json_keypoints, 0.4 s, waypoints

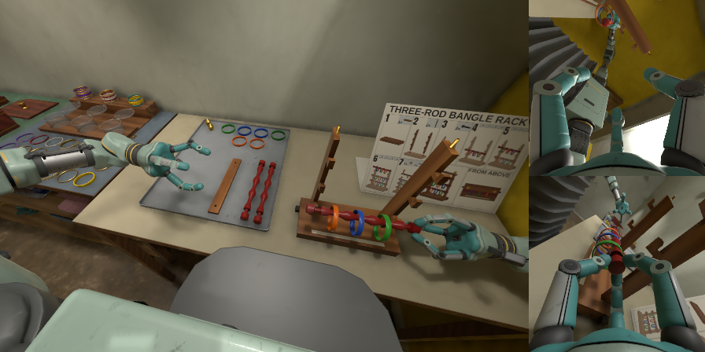R 382 -298 128, 3 100 5, 96 -4 26, 20, tips 0 -18 146, 15 9 146, -16 9 146. L 381 246 222, -9 -100 1, 98 -9 19, 85, tips 0 50 146, 44 -25 147, -44 -25 147. Base. Head 12 48. Camera 101 16 553, 65 14 -75, 21 -98 0
{"right": {"points": [378.9, -417.7, 122.0, 362.8, -297.2, 122.7, 401.1, -298.6, 133.0], "thumb": [0.0, -18.1, 145.6], "index": [15.2, 8.9, 145.6], "middle": [-15.5, 8.8, 145.9]}, "left": {"points": [391.9, 365.1, 221.0, 432.5, 241.0, 231.8, 329.8, 250.1, 211.7], "thumb": [0.0, 50.4, 146.3], "index": [44.0, -25.2, 146.7], "middle": [-43.7, -25.2, 146.6]}, "base": [0.0, 0.0, 0.000], "head": [0.210, 0.838]}

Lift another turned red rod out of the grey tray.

{"right": {"points": [395.8, -416.7, 122.2, 388.8, -296.3, 124.7, 412.6, -297.6, 131.1], "thumb": [-1.0, -2.9, 137.4], "index": [-5.9, -3.0, 131.6], "middle": [5.7, -4.1, 133.7]}, "left": {"points": [391.5, 365.6, 220.6, 432.7, 241.6, 231.6, 329.5, 250.5, 211.6], "thumb": [0.0, 50.3, 146.2], "index": [44.5, -25.7, 146.7], "middle": [-43.7, -25.7, 146.5]}, "base": [0.2, -0.4, 0.001], "head": [0.207, 0.838]}
